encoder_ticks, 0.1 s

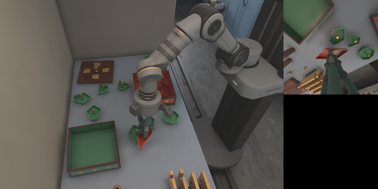R joints -26 13 39 90 -8 54 1, 624 186 108, 7 10 -99, -12 -99 -11, 12. Torso joints 743. Base. Camera 792 654 856, -22 -65 -73, -95 31 0
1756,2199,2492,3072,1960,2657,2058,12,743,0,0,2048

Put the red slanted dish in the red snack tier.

1748,2271,2428,3192,1988,2622,1909,9,743,0,0,2048
